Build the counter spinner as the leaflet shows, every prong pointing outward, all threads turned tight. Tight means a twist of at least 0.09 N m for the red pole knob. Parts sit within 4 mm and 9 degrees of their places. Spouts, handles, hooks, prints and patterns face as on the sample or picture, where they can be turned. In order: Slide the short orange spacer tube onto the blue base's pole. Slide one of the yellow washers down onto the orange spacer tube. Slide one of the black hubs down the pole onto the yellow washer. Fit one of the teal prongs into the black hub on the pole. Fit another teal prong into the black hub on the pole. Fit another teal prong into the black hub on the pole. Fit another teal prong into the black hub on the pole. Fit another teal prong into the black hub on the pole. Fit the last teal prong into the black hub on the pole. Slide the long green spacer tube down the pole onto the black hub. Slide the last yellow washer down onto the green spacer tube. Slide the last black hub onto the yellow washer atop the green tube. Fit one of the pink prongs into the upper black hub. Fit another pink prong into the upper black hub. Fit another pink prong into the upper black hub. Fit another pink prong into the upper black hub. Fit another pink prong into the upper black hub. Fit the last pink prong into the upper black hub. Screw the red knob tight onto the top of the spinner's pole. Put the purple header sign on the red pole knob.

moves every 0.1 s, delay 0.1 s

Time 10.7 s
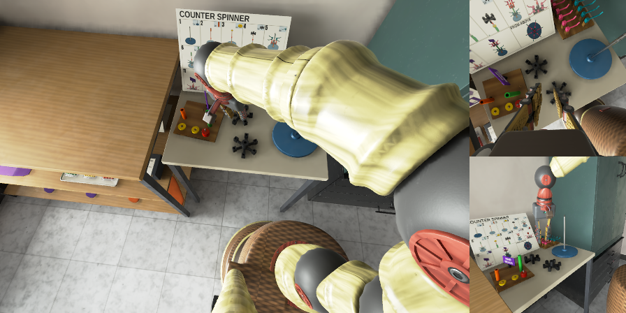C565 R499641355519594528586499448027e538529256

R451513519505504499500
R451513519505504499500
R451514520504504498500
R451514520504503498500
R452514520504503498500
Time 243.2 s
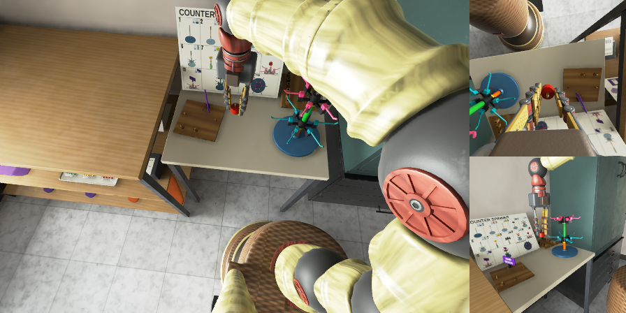C565 R502628354500600499402500521028e541530261

R549471499
R551477501500501499500
R553480503
R555483504
R555486505
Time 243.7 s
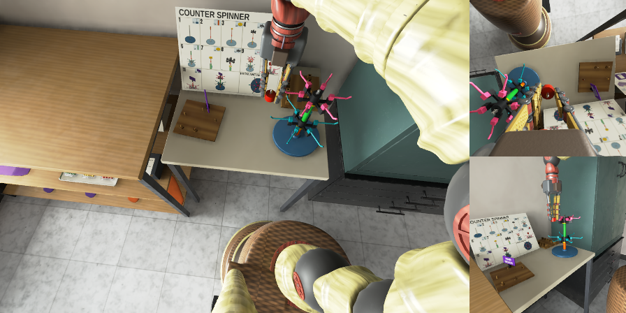C565 R528614354500600499402500522028e547527253

R554489505
R552491505500501499500
R544494504
R533497503
R520499502
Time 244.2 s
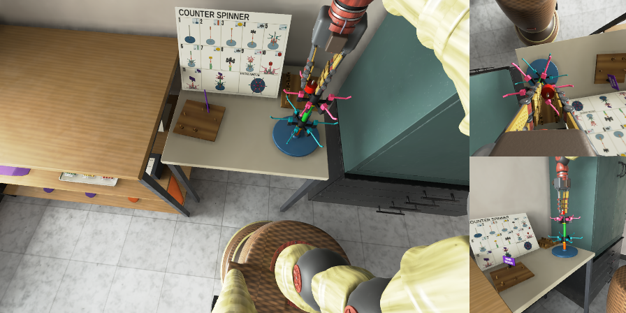C565 R554608357499600499403499523028e550527254

R510499501
R504499499
hold
R501499499
hold
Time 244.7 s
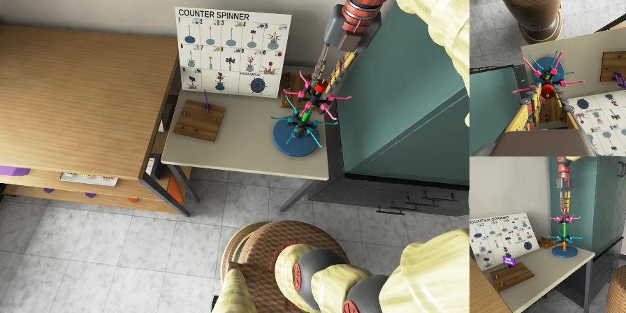C565 R559609358500600499403500523028e551527254

hold
hold
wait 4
R501500499
R501501498501500501500
R501503498
